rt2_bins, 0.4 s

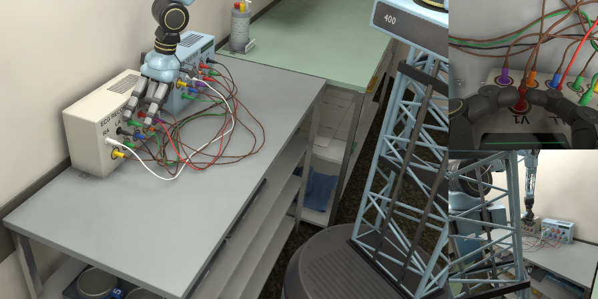R 632 -420 110, 17 -3 -98, 73 68 11, 5, tips 0 -17 159, 30 126 155, 0 12 161, -30 126 155. Base. Camera 1048 683 790, -42 -71 -57, -87 48 4

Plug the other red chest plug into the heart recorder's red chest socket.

0 124 134 122 112 115 125 230 128 124 128 128 128 128 128 134 128 128 128 128 128 128 128
